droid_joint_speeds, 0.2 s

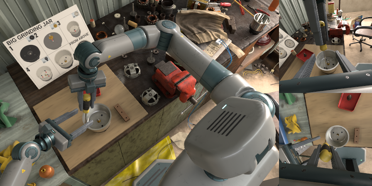R joints 84 13 -73 100 -89 88 -75, 539 100 266, -5 32 -95, -32 -90 -28, 34. L joints 65 64 -76 120 -66 37 -45, 530 138 219, 15 -85 -50, -98 -18 0, 75. Torso joints 699. Base. Camera 109 201 1080, 35 -33 -88, -68 -73 0

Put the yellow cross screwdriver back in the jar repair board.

[-0.22, 0.04, 0.03, 0.08, -0.12, -0.29, -1.22, 1.00, 0.00, 0.00, 0.00, 0.00, 0.00, 0.00, -0.01, 0.41, 0.000, 0.000, 0.000, 0.00]
